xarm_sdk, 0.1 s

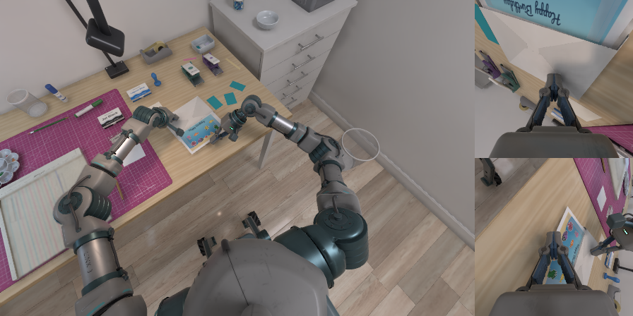R 548 -111 35, 6 75 -66, 50 55 67, 0. L 736 -3 24, 46 -37 -81, -23 83 -51, 0. Base. Camera 161 -28 738, 35 -18 -92, -45 -89 0
right.set_servo_cartesian([547.7, -110.7, 35.3, 134.6, -20.1, 156.8])
right.set_gripper_position(0)
left.set_servo_cartesian([735.9, -3.4, 24.4, -147.7, 17.4, -153.9])
left.set_gripper_position(0)
base.move(0.0, 0.0, 0.0)

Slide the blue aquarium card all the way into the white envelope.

right.set_servo_cartesian([547.0, -110.6, 35.6, 140.8, -16.3, 161.9])
right.set_gripper_position(2)
left.set_servo_cartesian([735.9, -3.5, 21.0, -147.9, 17.3, -154.0])
